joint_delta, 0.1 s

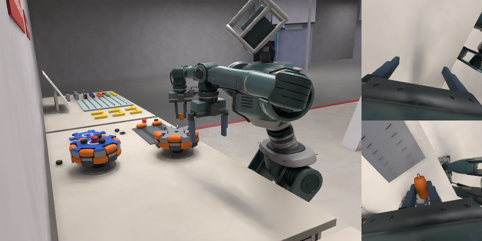R joints 99 68 -89 130 99 -95 -22, 337 -255 129, 0 -1 -100, -100 10 0, 28. L joints 114 61 -97 130 -71 94 -6, 330 219 173, 0 0 -100, -96 -27 0, 110. Torso joints 357. Base. Camera 587 1139 480, -17 -95 -26, -98 19 -4

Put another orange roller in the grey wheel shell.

R497408520530519509493472 L500501500500500500500500 B500500500
